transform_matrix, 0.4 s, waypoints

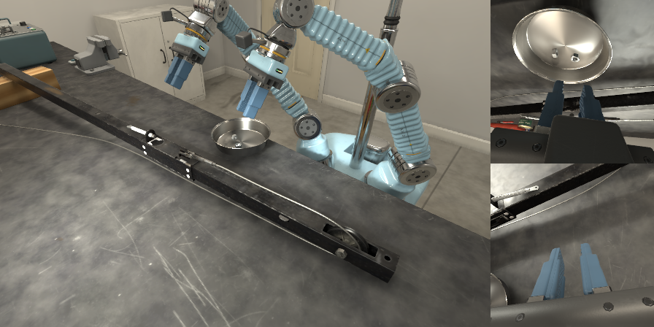R 565 -321 989, 67 -5 -74, -7 -100 0, 24. L 531 -79 969, 47 -17 -87, 33 94 -1, 24. Camera 944 334 1253, -55 -58 -60, -70 71 -4
right matrix: 0.743 -0.074 0.666 0.565 -0.054 -0.997 -0.050 -0.321 0.667 0.001 -0.745 0.989; gripper: 0.024
left matrix: -0.820 0.335 0.465 0.531 0.288 0.942 -0.171 -0.079 -0.495 -0.006 -0.869 0.969; gripper: 0.024

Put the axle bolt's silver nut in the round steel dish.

right matrix: 0.741 -0.074 0.668 0.565 -0.053 -0.997 -0.051 -0.320 0.670 0.003 -0.743 0.989
left matrix: -0.819 0.334 0.466 0.485 0.288 0.943 -0.170 -0.063 -0.496 -0.005 -0.868 1.001
